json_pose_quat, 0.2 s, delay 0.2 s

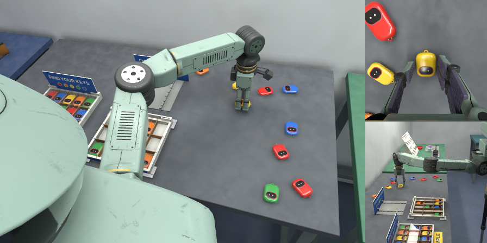R 834 -135 23, 0 0 -100, -100 -6 0, 46. Base. Camera 117 -201 736, 60 26 -75, 30 -95 -9
{"arm": {"position": [0.834, -0.135, 0.023], "rotation": [0.000, -0.728, 0.685, -0.001], "gripper": 0.046}, "base": [0.000, 0.000, 0.000]}

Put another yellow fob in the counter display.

{"arm": {"position": [0.834, -0.135, 0.030], "rotation": [0.001, -0.728, 0.686, -0.001], "gripper": 0.034}}
